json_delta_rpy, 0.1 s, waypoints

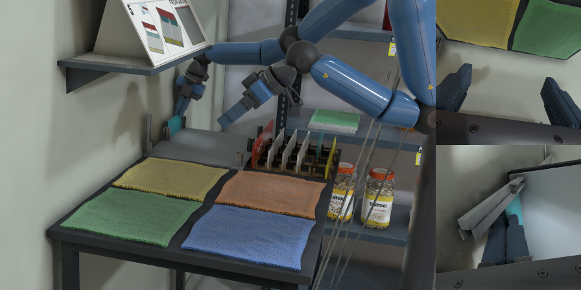R 718 -304 895, 34 1 -94, -94 -2 -34, 6. L 403 250 1048, 71 0 -70, 0 100 1, 94. Base. Camera 83 1574 1395, 24 -92 -30, -96 -27 6

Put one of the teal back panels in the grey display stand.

{"right": {"position": {"x": -0.1, "y": 0.0, "z": -2.8}, "rotation": {"roll": 0.0, "pitch": -0.1, "yaw": 0.3}, "grip": 0.17}, "left": {"position": {"x": 0.5, "y": -0.3, "z": -0.7}, "rotation": {"roll": -0.1, "pitch": 0.8, "yaw": 0.0}}, "base": {"forward": 0.1, "left": -0.6, "turn_left": 0.0}}
